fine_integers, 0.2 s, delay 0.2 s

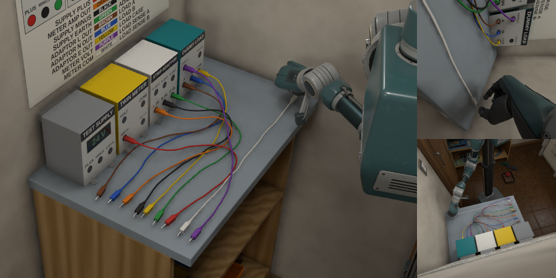R 236 -625 40, -21 -68 -70, 95 -31 2, 8, tips 15 30 124, 16 64 126, 6 43 74, -10 40 66, -21 39 60. Base. Camera 216 921 1104, 12 -76 -63, -98 -20 6
23608,-62494,4047,20538,14782,-8507,847,1526,3016,12422,1555,6379,12576,616,4348,7393,-1004,4031,6615,-2109,3887,5961,0,0,0

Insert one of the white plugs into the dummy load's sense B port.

23740,-62614,2784,20467,14871,-8471,849,1510,3008,12421,1543,6361,12571,578,4275,7344,-1007,4031,6609,-2075,3891,5978,3,3,-1
